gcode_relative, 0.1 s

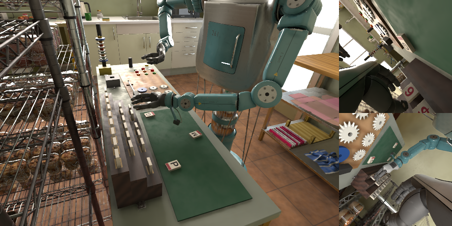R 356 -273 206, 100 2 -8, -3 100 -8, 35, tips 15 21 125, 21 71 125, 4 72 126. L 524 -71 95, 96 -27 -8, 27 96 5, 34, tips 15 -21 124, 21 -70 125, 4 -70 125. Base. Camera 814 591 501, -49 -69 -53, -83 56 3

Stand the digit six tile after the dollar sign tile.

T1 G91 G1 X0.0 Y0.0 Z0.0 A0.0 B0.0 C0.0 S35.4
T2 G91 G1 X-8.2 Y12.9 Z7.5 A-2.3 B1.0 C-0.3 S34.5
